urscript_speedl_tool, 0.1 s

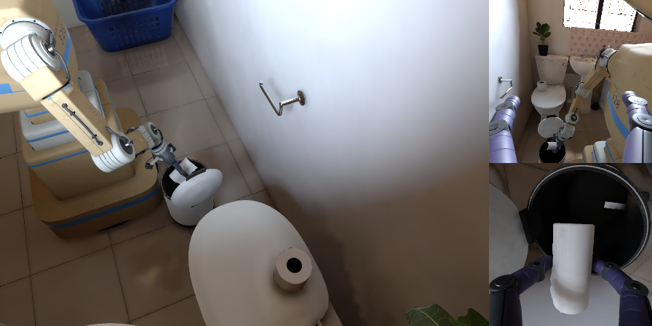R -215 1222 773, 43 90 -6, -51 30 81, 43, tips 0 -29 146, 0 31 147. L -409 571 1123, 31 7 -95, -94 -12 -31, 126, tips 0 75 146, 0 -74 147. Camera 1537, 2 83 55, 100 -2 0

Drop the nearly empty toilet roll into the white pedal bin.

speedl(in_tool([0.027, 0.024, 0.073, 0.00, 0.00, 0.00]), a=5) # right
rq_move(198) # right
set_thumb([0.000, 0.000, 0.000]) # right
set_index([0.000, 0.000, 0.000]) # right
speedl(in_tool([-0.080, 0.003, 0.006, 0.00, 0.00, 0.00]), a=5) # left
rq_move(0) # left
set_thumb([0.000, 0.000, 0.000]) # left
set_index([0.000, 0.000, 0.000]) # left
